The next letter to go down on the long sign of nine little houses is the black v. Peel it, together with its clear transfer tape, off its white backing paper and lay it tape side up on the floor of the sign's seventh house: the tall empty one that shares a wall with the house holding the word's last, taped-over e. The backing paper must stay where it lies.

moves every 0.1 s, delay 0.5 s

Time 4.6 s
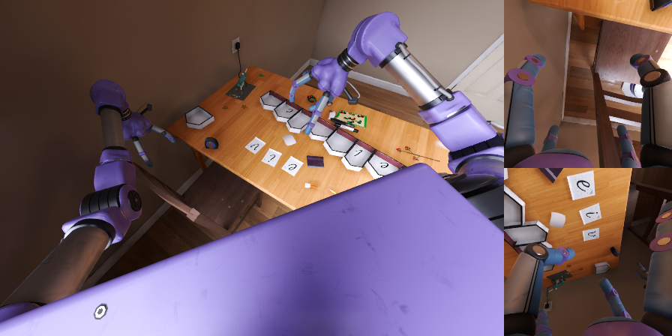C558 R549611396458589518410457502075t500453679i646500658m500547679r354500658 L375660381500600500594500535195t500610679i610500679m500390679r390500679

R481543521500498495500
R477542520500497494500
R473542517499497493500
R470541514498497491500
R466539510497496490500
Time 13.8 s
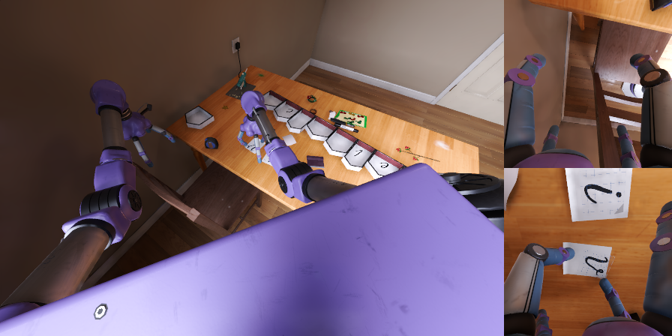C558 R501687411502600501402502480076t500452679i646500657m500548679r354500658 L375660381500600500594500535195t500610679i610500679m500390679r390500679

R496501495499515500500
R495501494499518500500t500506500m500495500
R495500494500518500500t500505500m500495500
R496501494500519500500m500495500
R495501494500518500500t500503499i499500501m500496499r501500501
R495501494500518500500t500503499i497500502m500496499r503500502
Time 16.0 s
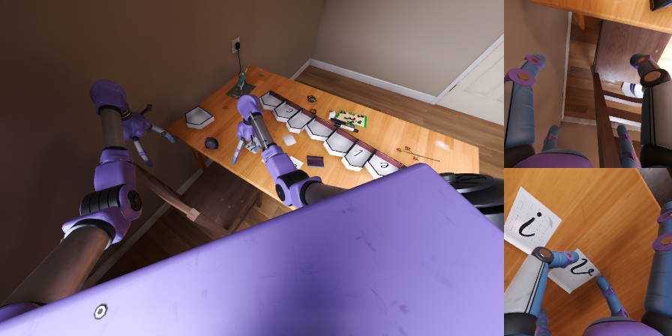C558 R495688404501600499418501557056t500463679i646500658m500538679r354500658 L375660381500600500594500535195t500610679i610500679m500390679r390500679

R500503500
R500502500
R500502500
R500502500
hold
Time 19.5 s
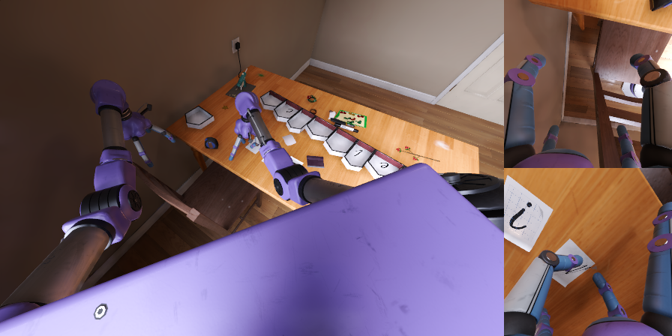C558 R492686408499600500420499560035t500473678i644500659m500527679r356500659 L375660381500600500594500535195t500610679i610500679m500390679r390500679

R506497498511509513500t500504500i503500498m500496500r497500498
R505498497511509513500m500499502
R505499497512509513500m500501503
R505500497513510512500t500503501m500497501
R505500498513510511500t500503498m500494497
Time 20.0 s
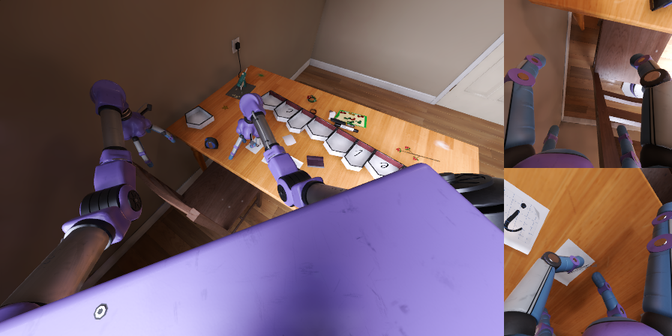C558 R493685408491599508424488564028t500476678i643500660m500524678r357500660 L375660381500600500594500535195t500610679i610500679m500390679r390500679

R504500499513509511500t500512494i498500502m500482490r502500502
R503500499513507511500t500503499i501500499m500495498r499500499
R502501498514507510500t500508496i498500501m500489494r502500501
R502501499514507509500t500511493i495500504m500484489r505500504
R501501499509505506500t500498501i503500498m500503502r497500498
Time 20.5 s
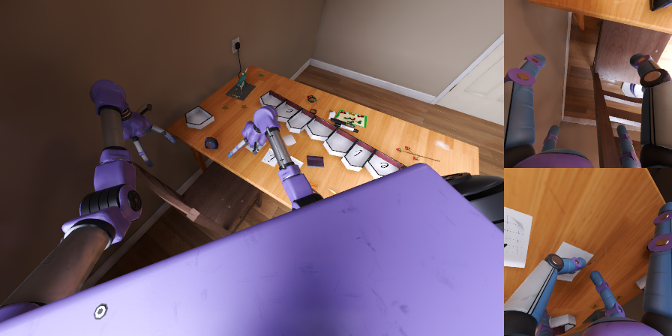C558 R495684407473591532442458570018t500481679i645500659m500519679r355500659 L375660381500600500594500535195t500610679i610500679m500390679r390500679

Rt500500501i502500498m500499500r498500498
Rt500504498i499500501m500495497r501500501
Rt500505497i494500505r506500505
Rt500503498i494500505m500496498r506500505
Rt500506501i502500499m500506505r498500499
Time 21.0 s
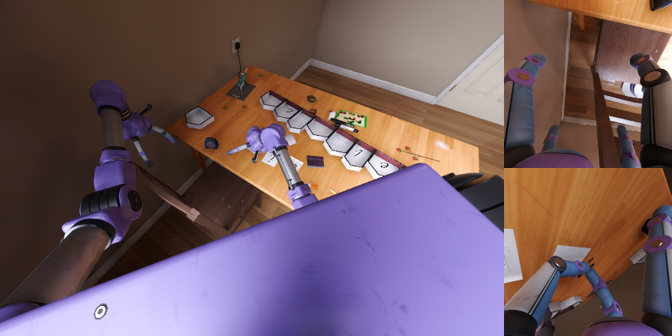C558 R496684408464575555460434564000t500490674i638500665m500506672r362500665 L375660381500600500594500535195t500610679i610500679m500390679r390500679

Rm500507505
Rt500507500m500509505
Rt500507499m500508504
Rt500502502m500504502
Rt500494505m500497499
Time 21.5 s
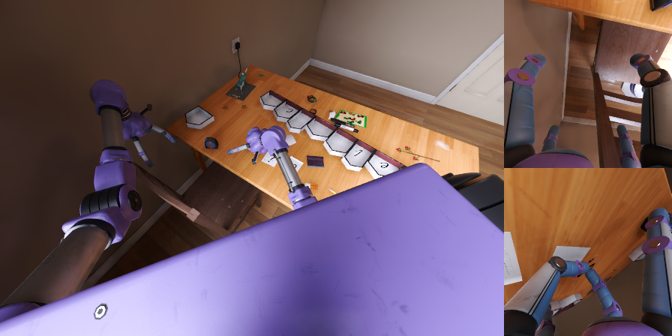C558 R496684408464574556461433563000t500490675i634500668m500507673r366500668 L375660381500600500594500535195t500610679i610500679m500390679r390500679

Rt500485507m500494497
Rt500490503
Rt500492501
Rt500492500
Rt500496499
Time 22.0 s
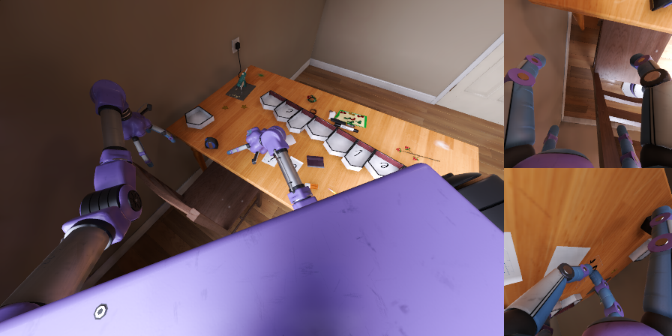C558 R496684408464574556461433563000t500498676i638500664m500517679r362500664 L375660381500600500594500535195t500610679i610500679m500390679r390500679

Rt500504496
Rt500514494
Rt500512497
hold
Rt500508499
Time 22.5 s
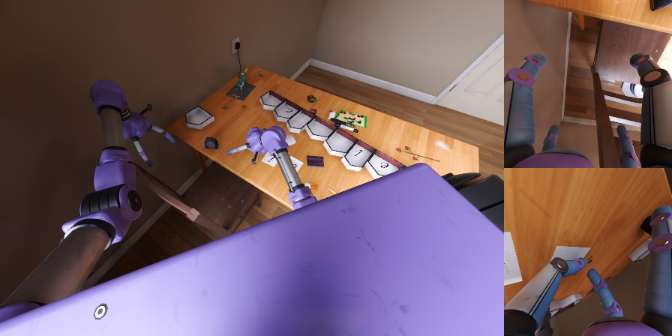C558 R496684408464574556461433563011t500481682i638500664m500512677r362500664 L375660381500600500594500535195t500610679i610500679m500390679r390500679

Rt500503501m500499499
R500498500t500498502m500498498
R500493500t500492503m500495497
R501487500t500494500m500493496
R503481502t500494500m500497499
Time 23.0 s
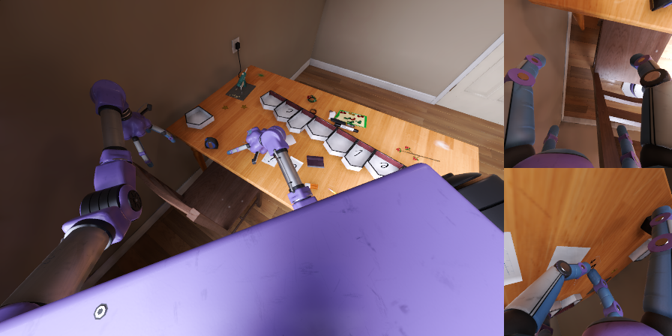C558 R496684408464574556461433563000t500494677i638500664m500512677r362500664 L375660381500600500594500535195t500610679i610500679m500390679r390500679

R507479504t500494499m500501501
R511479507t500496499m500503502
R517483510t500501499
R524488513t500506499
R530494516500499500500t500508499
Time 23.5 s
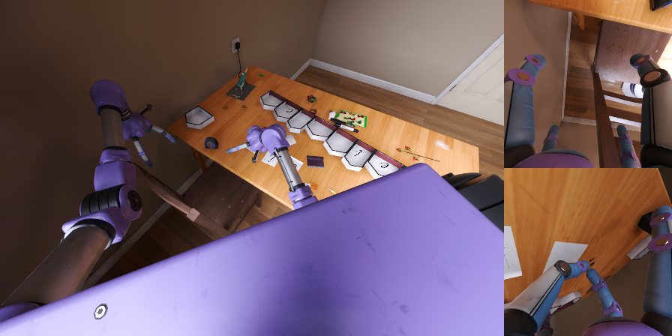C558 R496681408464574556461433563000t500490680i638500664m500509675r362500664 L375660381500600500594500535195t500610679i610500679m500390679r390500679

R535498519499497499500t500508499
R538499521498496498500t500508498
R540500522498496498500t500505500
R540500522498496498500t500500501
R539500522498496498500t500495502
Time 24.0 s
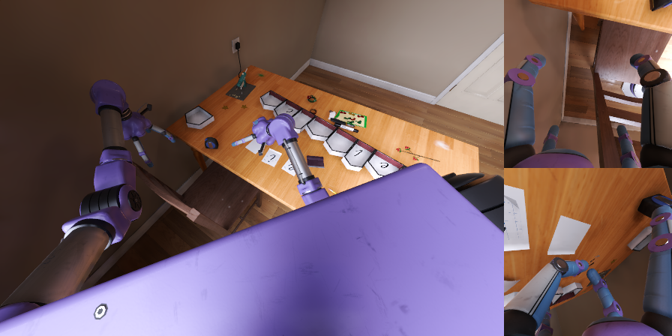C558 R505672413464574556461433563001t500489678i638500664m500510676r362500664 L375660381500600500594500535195t500610679i610500679m500390679r390500679

R539500522498496498500t500494499m500497498
R539500521498497498500t500495499
R539499521498497498500t500495499m500499500
R539499522498496498500m500501501
R539500522498496498500
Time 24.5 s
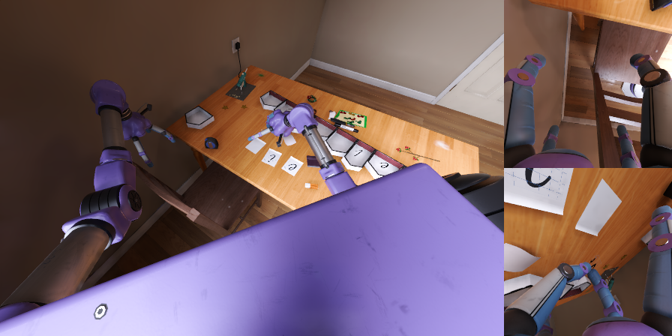C558 R525671423462577551455436562000t500495679i638500664m500512677r362500664 L375660381500600500594500535195t500610679i610500679m500390679r390500679

R539500522498496498500t500502501
R539500521498496498500t500509499
R539500521498497498500
R539500521498497497500t500509498
R539500522498497497500t500504500
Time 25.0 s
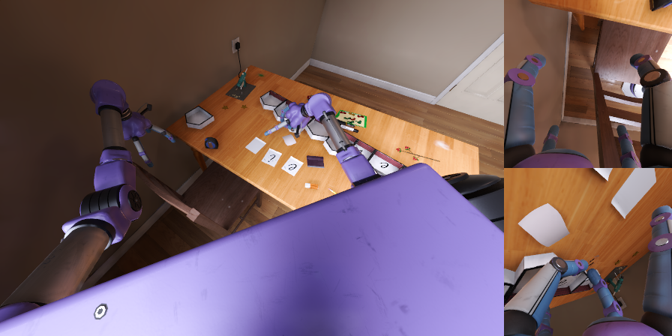C558 R545671434461580545448441561004t500487678i638500664m500511676r362500664 L375660381500600500594500535195t500610679i610500679m500390679r390500679

R538500521498497497500t500500501m500499499
R534500519498497498500t500495501m500497498
R528500515499498498500t500495499m500495497
R521500512499498498500t500495499
R513500507t500495498m500499500
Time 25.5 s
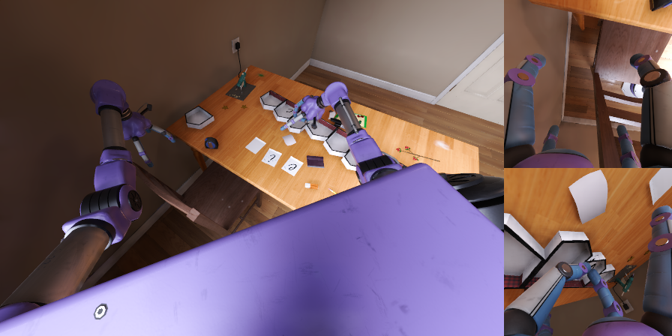C558 R565672445461583539442445560000t500495678i638500664m500512677r362500664 L375660381500600500594500535195t500610679i610500679m500390679r390500679

R505500504t500495499m500502501
Rt500497501
Rt500504501
Rt500508499
Rt500508499
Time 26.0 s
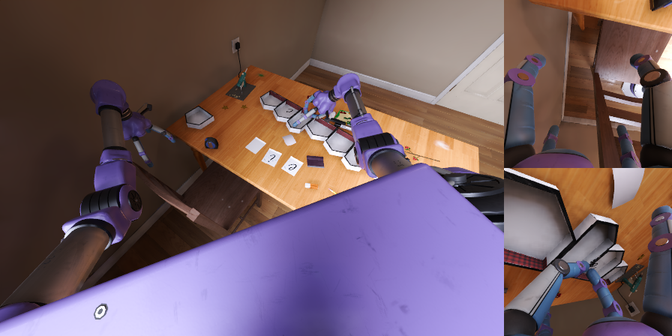C558 R580671453461585534438448558000t500490678i638500664m500509675r362500664 L375660381500600500594500535195t500610679i610500679m500390679r390500679

Rt500508499
hold
R499501501t500501501m500499500
R494506505500500498500t500495501m500497499
R489511508499500497500t500494500m500495498
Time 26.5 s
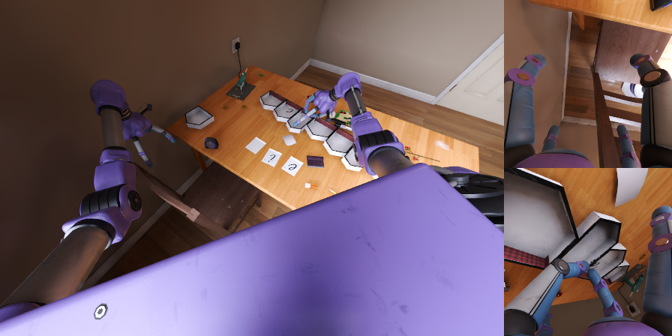C558 R581672454462586535437448558000t500492677i638500664m500511676r362500664 L375660381500600500594500535195t500610679i610500679m500390679r390500679

R489515508498500496500t500494500m500495498
R493517505498501495500t500494499m500499500
R497515503498501495500t500495499m500501500
R498513502498501496500t500498500m500502501
R499509502498501496500t500502501
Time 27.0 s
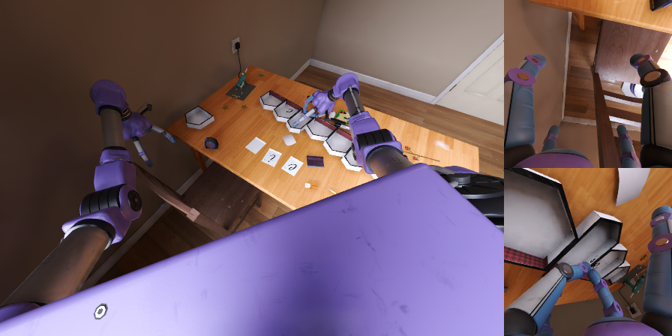C558 R579673455463586534437449558000t500493679i638500664m500511676r362500664 L375660381500600500594500535195t500610679i610500679m500390679r390500679

R498508501t500508499
Rt500508499m500501500
Rt500508499
Rt500506499
Rt500502500
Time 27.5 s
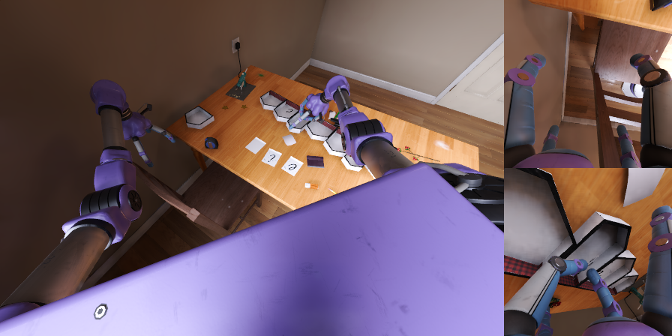C558 R577681457469590531434456561004t500486678i638500664m500510676r362500664 L375660381500600500594500535195t500610679i610500679m500390679r390500679

Rt500498501i499500501r501500501
R501500499t500499500i500500501m500499499r500500501
Rm500501500
Rt500498499m500503500
Rt500496500i502500499m500505501r498500499
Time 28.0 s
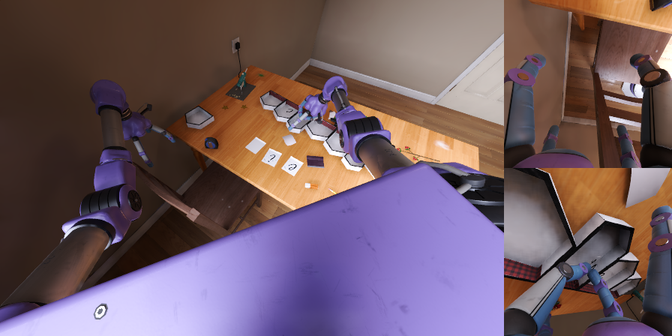C558 R577682457471591531433458561000t500495678i638500664m500513677r362500664 L375660381500600500594500535195t500610679i610500679m500390679r390500679

Rt500485501i505500496m500510501r495500496
Rt500483502i505500496m500507502r495500496
Rt500484500i506500495r494500495
Rt500490499i505500496r495500496
R499500500t500494499
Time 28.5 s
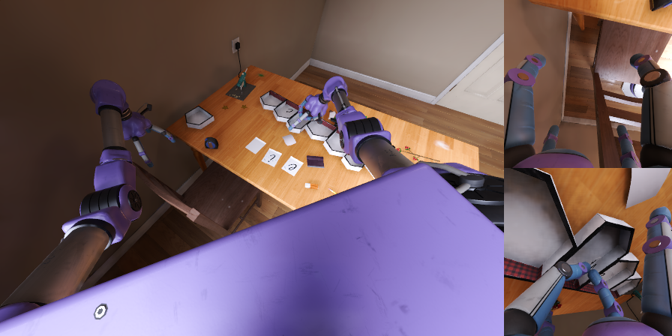C558 R577682457471591531433458561001t500493678i636500666m500514676r364500666 L375660381500600500594500535195t500610679i610500679m500390679r390500679

R498499501t500497500
Rt500499501i503500497r497500497
R499499501t500501501
Rt500503501
R499498501t500504500
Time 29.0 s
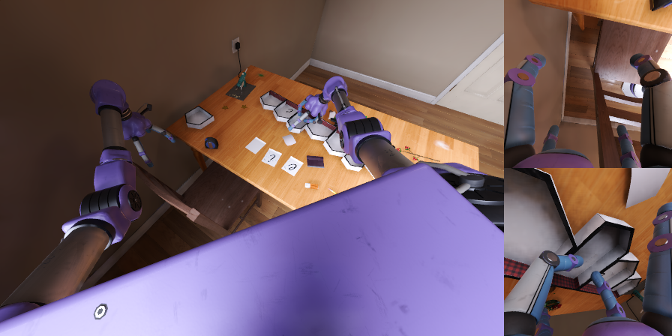C558 R577682457471591531433458561029t500474678i644500660m500522679r356500660 L375660381500600500594500535195t500610679i610500679m500390679r390500679

R499498501t500504500
R499498501t500504500
Rt500503500
hold
Rt500501500
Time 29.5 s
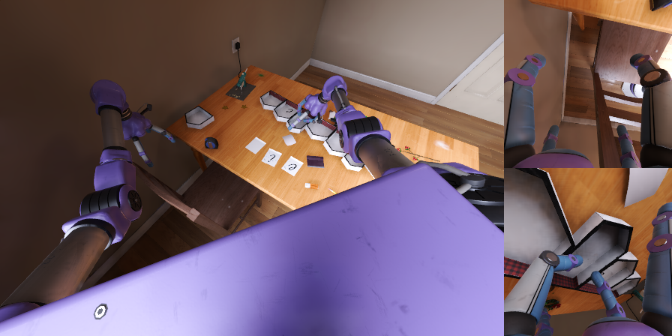C558 R576682458471591531433458561029t500474679i644500660m500522679r356500660 L375660381500600500594500535195t500610679i610500679m500390679r390500679

Rt500501500
hold
hold
R501499499
R502499498
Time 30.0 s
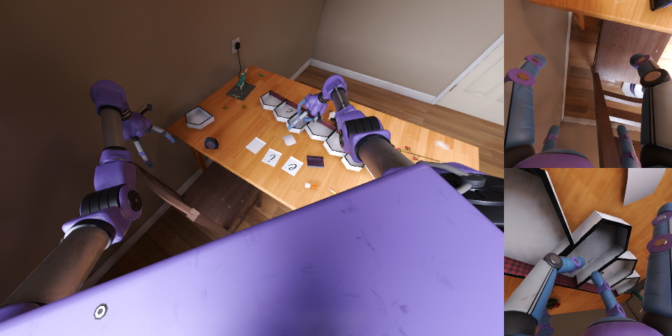C558 R576681458471591531433458561024t500478679i643500660m500522679r356500660 L375660381500600500594500535195t500610679i610500679m500390679r390500679

R503500497
R503500497t500499500
R503498497
R503497497
R503496496
R503493497
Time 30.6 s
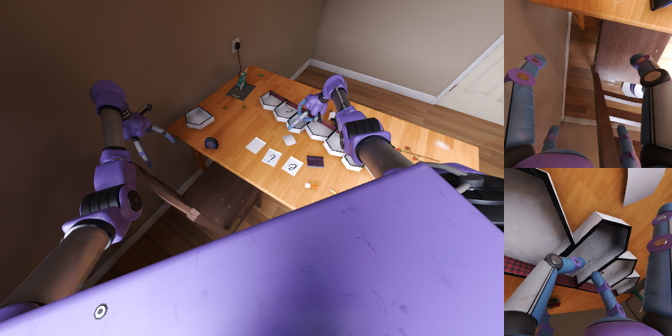C558 R576681457471591531433458561023t500479679i643500660m500522679r356500660 L375660381500600500594500535195t500610679i610500679m500390679r390500679

R504489497
R503484496
R501480491
R499478486
R499477484
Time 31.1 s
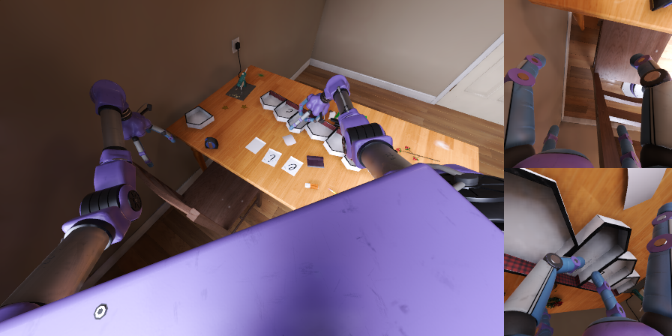C558 R578680456471591531433458561024t500478679i643500660m500522679r356500660 L375660381500600500594500535195t500610679i610500679m500390679r390500679

R499476484
R498476484
R498479486
R499488492
R500496497499499501500
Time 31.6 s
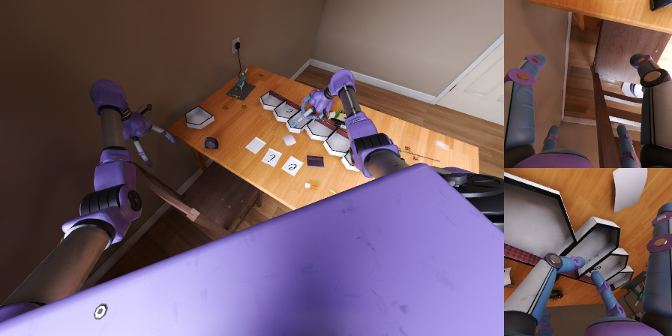C558 R579670451472591531433458561024t500478679i643500660m500522679r356500660 L375660381500600500594500535195t500610679i610500679m500390679r390500679

hold
hold
hold
hold
hold
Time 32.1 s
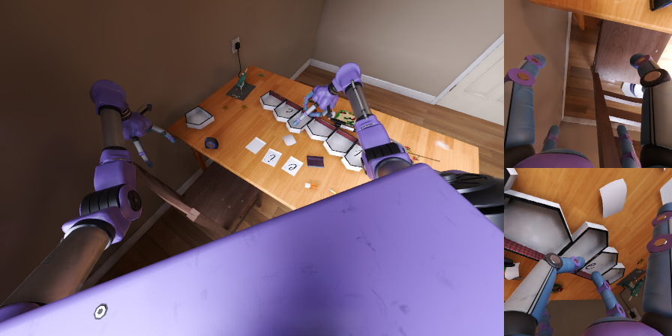C558 R578661445471591531433458561024t500478679i643500660m500522679r356500660 L375660381500600500594500535195t500610679i610500679m500390679r390500679

hold
hold
hold
hold
R492496511502500502500
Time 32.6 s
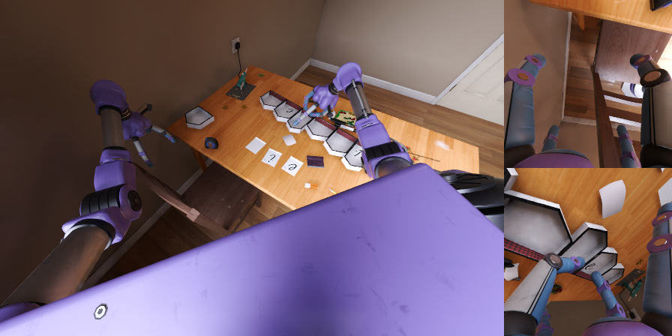C558 R578661445471591530433458561024t500478679i643500660m500522679r356500660 L375660381500600500594500535195t500610679i610500679m500390679r390500679

R484491521505500505500
R480488526506499507500
R481489525506499507500
R481489526506500508500
R481489526506500508500
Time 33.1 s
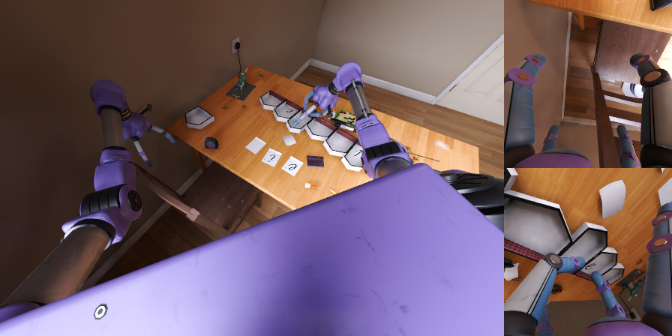C558 R578661445470590531433458561024t500478679i643500660m500522679r356500660 L375660381500600500594500535195t500610679i610500679m500390679r390500679

R482488526506500507500
R481488526506500507500
R481489526506500507500
R482490524506500506500
R489494515504500504500
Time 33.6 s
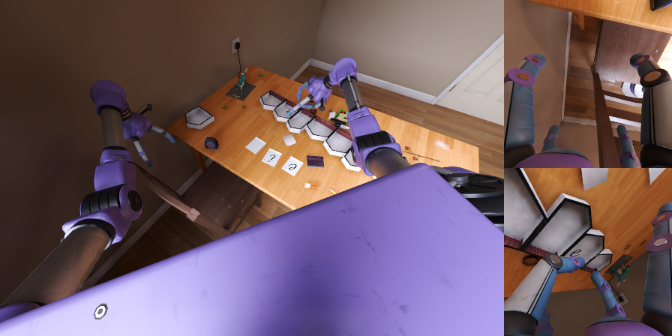C558 R567655459459582539439443556024t500478679i643500660m500522679r356500660 L375660381500600500594500535195t500610679i610500679m500390679r390500679

R496497505
R500500500
hold
hold
hold
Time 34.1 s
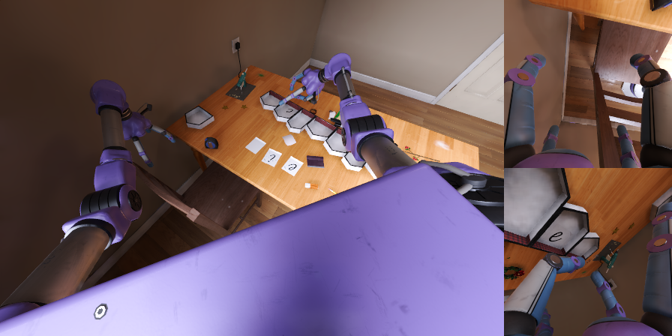C558 R558649472449573546446431549024t500478679i643500660m500522679r356500660 L375660381500600500594500535195t500610679i610500679m500390679r390500679

hold
hold
Rt500500501
Rt500492498
Rt500492498
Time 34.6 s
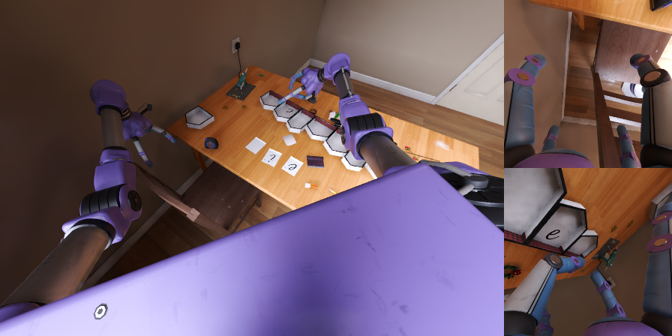C558 R557648472449572546447431549024t500478679i643500660m500522679r356500660 L375660381500600500594500535195t500610679i610500679m500390679r390500679

Rt500479506
Rt500479506
Rt500479505
Rt500478503
Rt500478502
Rt500478500
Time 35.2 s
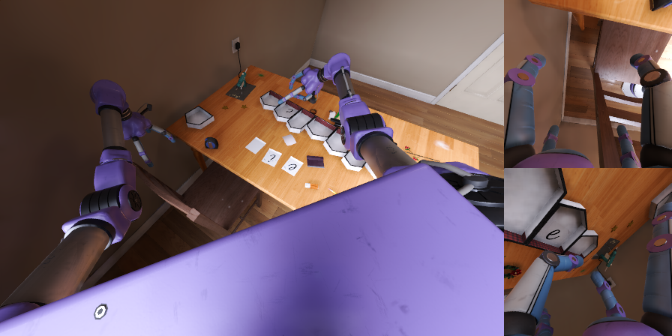C558 R557648472449572546447431549030t500472677i643500660m500522679r356500660 L375660381500600500594500535195t500610679i610500679m500390679r390500679

Rt500478499
Rt500478497
Rt500478496
Rt500478495
Rt500479493
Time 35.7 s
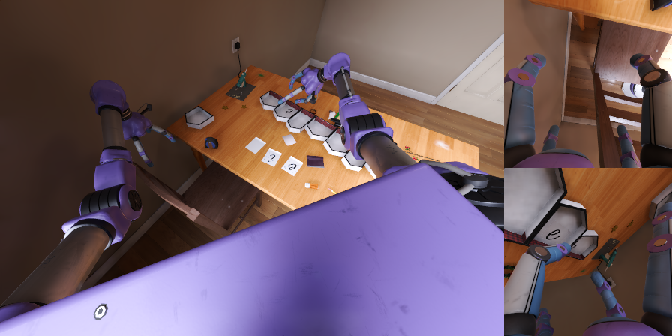C558 R557648472449572546447431549064t500438686i643500660m500522679r356500660 L375660381500600500594500535195t500610679i610500679m500390679r390500679

Rt500479492
Rt500479491
hold
Rt500495498
Rt500505504
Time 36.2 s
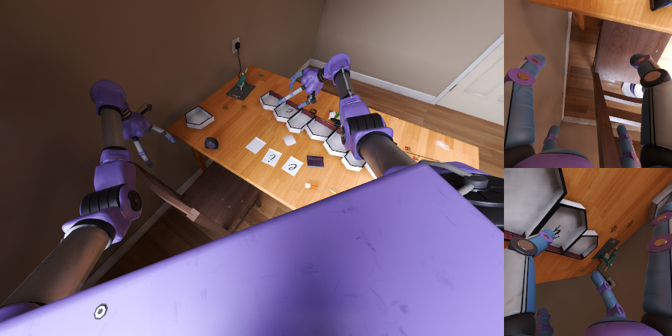C558 R557648472449572546447431549100t500403682i643500660m500522679r356500660 L375660381500600500594500535195t500610679i610500679m500390679r390500679

Rt500509506
Rt500509506
Rt500510506
Rt500504503
Rt500494497
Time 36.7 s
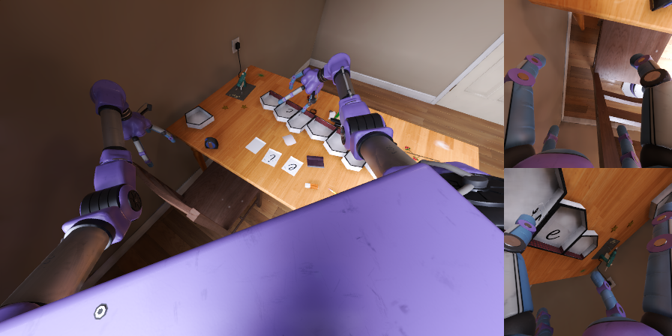C558 R557648472449572546447431549126t500376671i643500660m500522679r356500660 L375660381500600500594500535195t500610679i610500679m500390679r390500679

Rt500480489
Rt500480489
Rt500481487
Rt500485488
Rt500493494
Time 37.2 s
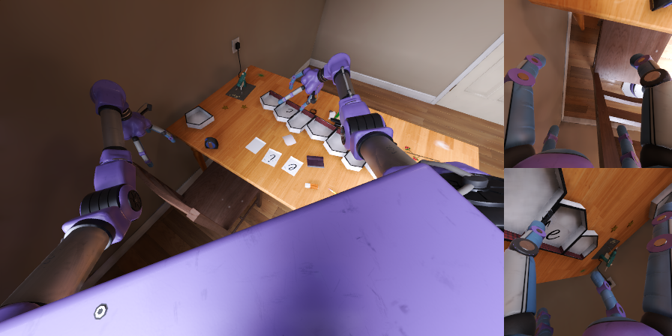C558 R557648472449572546447431549113t500389680i643500660m500522679r356500660 L375660381500600500594500535195t500610679i610500679m500390679r390500679

Rt500506504
Rt500510508
hold
hold
hold
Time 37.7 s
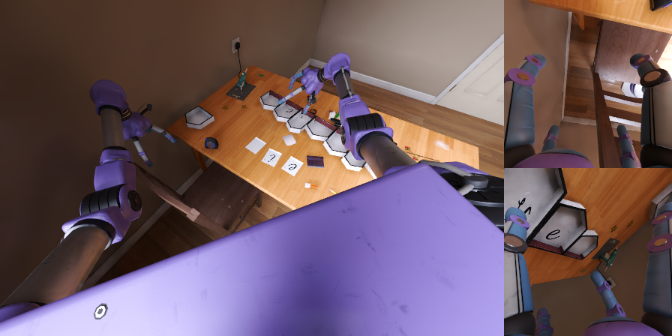C558 R557648472449572546447431549141t500362663i643500660m500522679r356500660 L375660381500600500594500535195t500610679i610500679m500390679r390500679

hold
hold
hold
hold
hold
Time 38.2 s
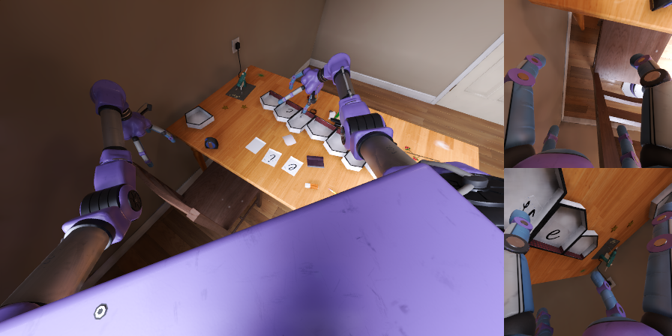C558 R557648472449572546447431549134t500368668i643500660m500522679r356500660 L375660381500600500594500535195t500610679i610500679m500390679r390500679

R502498500504500504500
R504498500508500509500
R507502499510500511500
R507506498510500511500
R506510497509500510500
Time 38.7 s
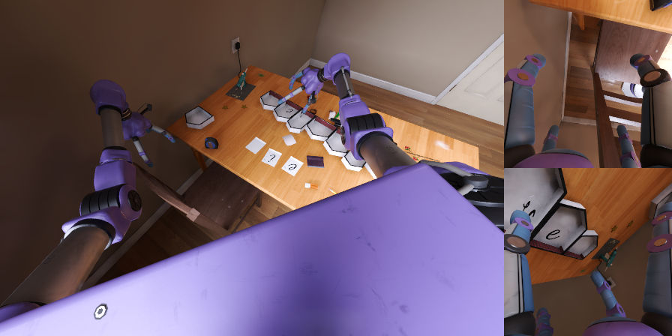C558 R557648472449572546447431549134t500368669i643500660m500522679r356500660 L375660381500600500594500535195t500610679i610500679m500390679r390500679

R507511498507500508500
R505510499504501504500
R501509500
R499508500
R500507500499500499500
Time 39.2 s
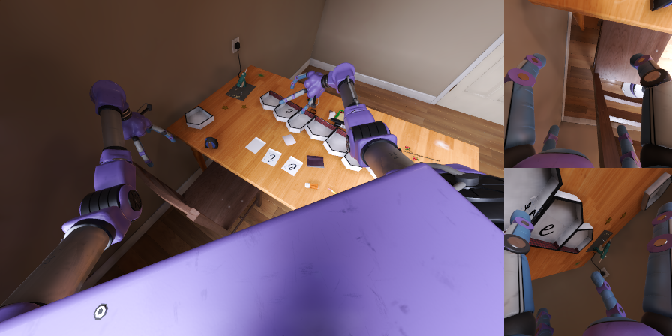C558 R559648472440559554457419539134t500368669i643500660m500522679r356500660 L375660381500600500594500535195t500610679i610500679m500390679r390500679

R502506498498500498500
R502508497497500497500
R502508498497500498500
R501508498498500498500
Rt500502501
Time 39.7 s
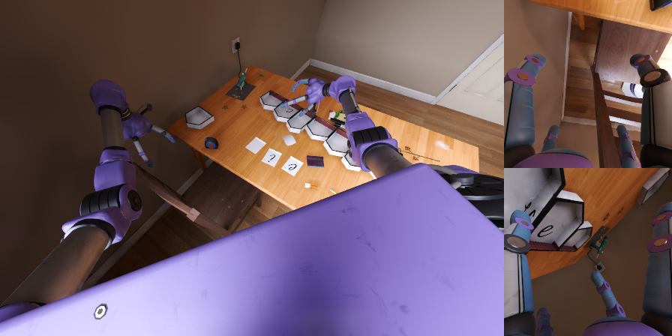C558 R560653472436550558463414534134t500369669i644500660m500522679r356500660 L375660381500600500594500535195t500610679i610500679m500390679r390500679

Rt500503502
Rt500503502
R500500500t500503502
Rt500503502
R500502500499500500500
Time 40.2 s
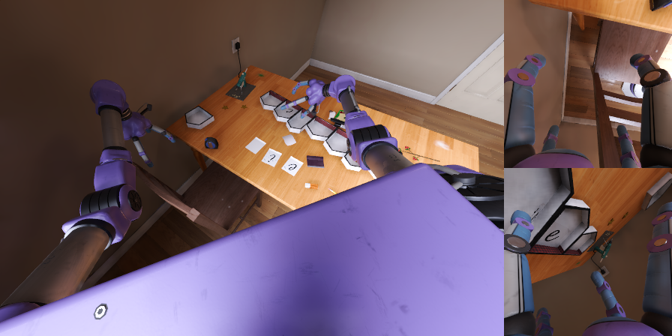C558 R562656471439556556459417538133t500369669i644500660m500522679r356500660 L375660381500600500594500535195t500610679i610500679m500390679r390500679

R500506499498500498500
R500508499497500497500
R499509499497500497500
R499510500497500497500
R499511500497500497500
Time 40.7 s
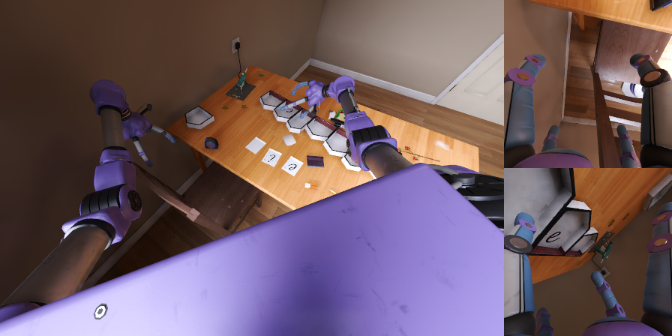C558 R562657471439556556459417538130t500373671i644500660m500522679r356500660 L375660381500600500594500535195t500610679i610500679m500390679r390500679

R498511501497500497500
R497510502498500497500
R497509502498500498500
R498508501498500499500
R498506501
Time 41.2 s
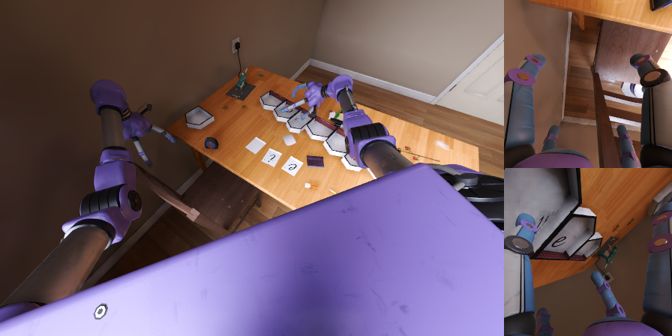C558 R562660470442562553455421542128t500374672i644500660m500522679r356500660 L375660381500600500594500535195t500610679i610500679m500390679r390500679

R500502500
hold
L500500500
R500500500
R500500500500500499500
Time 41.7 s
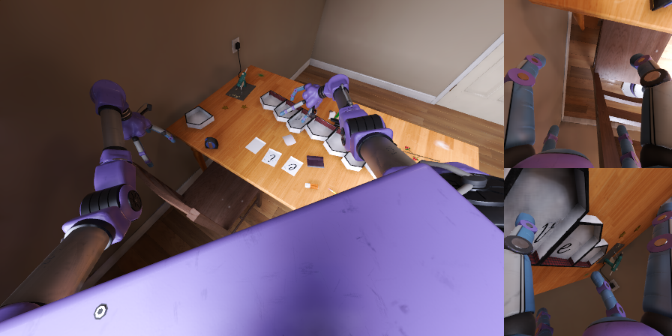C558 R562666470446568549450427546128t500374672i644500660m500522679r356500660 L375660381500600500594500535195t500610679i610500679m500390679r390500679

R501500499 L500500500
R502500498
R504500497r497500497
R504500497
R503499497
